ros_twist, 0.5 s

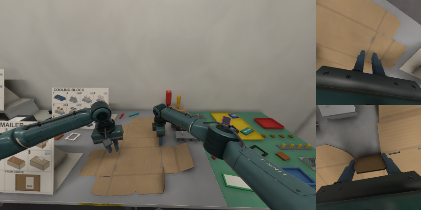R 583 -9 35, 1 -1 -100, -100 -7 0, 69. L 435 208 125, 1 0 -100, -23 97 0, 20. Base. Camera 120 1 544, 86 1 -50, 1 -100 0

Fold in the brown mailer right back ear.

right_twist: {linear: {x: -0.003, y: -0.064, z: -0.001}, angular: {x: -0.01, y: 0.00, z: 0.25}}
right_gripper: {position: 0.065}
left_twist: {linear: {x: 0.000, y: 0.000, z: 0.000}, angular: {x: 0.00, y: 0.00, z: 0.00}}
left_gripper: {position: 0.020}
cmd_vel: {linear: {x: 0.000, y: 0.000}, angular: {z: 0.000}}
